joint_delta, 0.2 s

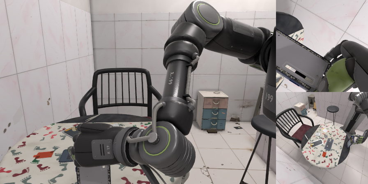R joints 111 -17 47 81 -121 -94 54, 529 42 152, 31 -90 -31, 94 33 -1, 52, tips 16 4 113, 17 94 111, 6 51 61, -12 48 55, -26 46 51. Torso joints 586. Camera 399 429 383, 6 -96 -26, -100 -6 -1

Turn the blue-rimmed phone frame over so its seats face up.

R498493502494503498499485t501514500i500490502m500500500r500500500l500500500
